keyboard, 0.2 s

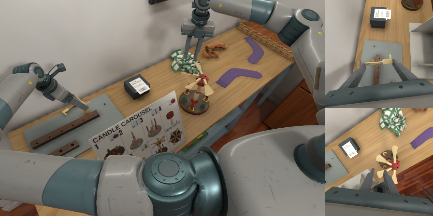R 179 533 705, 1 100 -1, 100 -1 -1, 34. L -337 704 530, 29 92 28, 78 -6 -62, 99. Base. Camera 885, 7 80 59, 100 -9 0

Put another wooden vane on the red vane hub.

R> a46 r8 w17 q8 L> d35 r12 w16 k4 q11 l10 x5
